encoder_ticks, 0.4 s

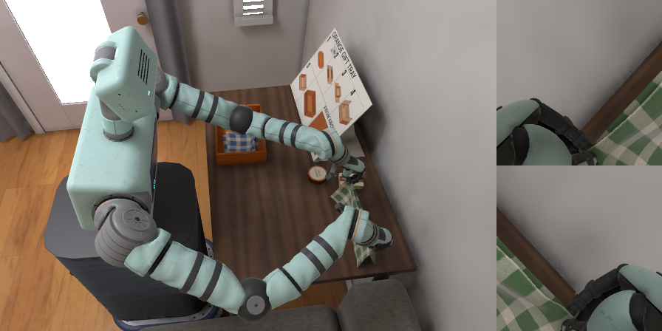R joints 64 37 -34 73 61 -84 57, 685 -199 116, 1 0 -100, 100 4 1, 0, tips 14 36 102, 19 49 104, 5 48 104. L joints 71 9 -29 61 41 -94 69, 678 23 116, 2 0 -100, -100 -2 -2, 0, tips 16 -37 103, 18 -49 105, 4 -44 103. Torso joints 204. Base. Camera 315 -612 1063, 4 61 -79, 100 -8 -1
2774,2467,1663,2878,2747,1091,2691,0,14,36,102,19,49,104,5,48,104,2854,2153,1723,2738,2515,984,2835,0,16,-37,103,18,-49,105,4,-44,103,204,0,0,2048

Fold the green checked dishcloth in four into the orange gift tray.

2759,2424,1668,2800,2719,1134,2640,0,17,60,89,16,31,96,4,40,100,2845,2121,1739,2644,2472,1062,2783,0,17,-62,88,17,-28,95,4,-38,100,246,0,0,2048
